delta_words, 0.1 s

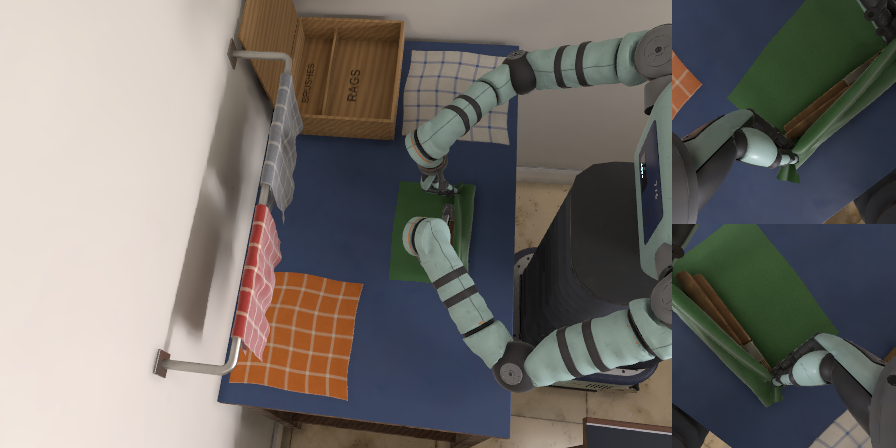R 149 1315 615, 74 67 -9, -66 75 8, 0, tips 11 35 106, 18 42 105, 2 41 106. L 139 1314 436, 74 67 -9, 66 -74 -8, 0, tips 12 -32 106, 19 -41 105, 3 -40 105. Base. Camera 1364, -8 92 38, 100 9 0

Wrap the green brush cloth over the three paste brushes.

R left 4 down 1 tipright 1t503522491i498486494m502492496 L down 1 tipright 1t502478492i497513494m501504498 B500500500
